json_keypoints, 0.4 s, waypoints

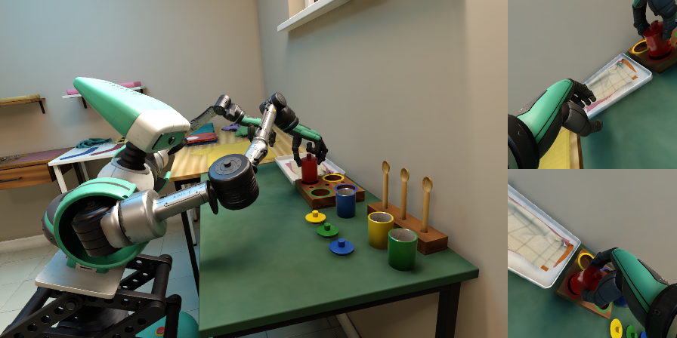R 688 56 887, 0 1 -100, 100 1 0, 44, tips 15 17 124, 24 75 125, 6 77 125, -10 43 56, -22 42 51. L 587 284 902, 18 -1 -98, -98 5 -18, 41, tips 14 -19 124, 21 -75 125, 4 -75 126, -13 -75 122, -28 -77 109. Base. Camera 397 -838 1189, 12 94 -31, 98 -16 -11
{"right": {"points": [688.0, 55.1, 1006.7, 656.0, 55.7, 886.6, 720.3, 56.4, 886.7], "thumb": [15.3, 16.7, 124.2], "index": [24.1, 75.4, 125.3], "middle": [6.3, 76.6, 125.3], "ring": [-10.1, 42.6, 55.9], "little": [-22.0, 41.9, 50.6]}, "left": {"points": [564.9, 284.8, 1019.8, 556.8, 285.7, 896.3, 616.6, 282.6, 907.4], "thumb": [14.4, -18.8, 124.4], "index": [21.0, -74.8, 125.5], "middle": [3.9, -74.6, 125.6], "ring": [-13.0, -75.2, 121.7], "little": [-27.9, -76.9, 109.4]}, "base": [0.0, 0.0, 0.000]}

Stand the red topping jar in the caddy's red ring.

{"right": {"points": [687.8, 56.2, 996.4, 663.2, 56.9, 876.4, 712.7, 57.4, 876.4], "thumb": [16.6, 38.1, 119.9], "index": [22.8, 65.2, 123.7], "middle": [6.1, 65.1, 122.4], "ring": [-10.2, 42.8, 55.8], "little": [-21.6, 42.0, 50.5]}, "left": {"points": [564.8, 284.7, 1019.9, 556.6, 285.6, 896.3, 616.7, 282.6, 907.4], "thumb": [14.6, -19.2, 124.4], "index": [21.0, -74.9, 125.5], "middle": [4.0, -73.8, 125.6], "ring": [-13.0, -75.3, 121.7], "little": [-27.9, -76.3, 109.4]}, "base": [0.0, 0.1, 0.000]}
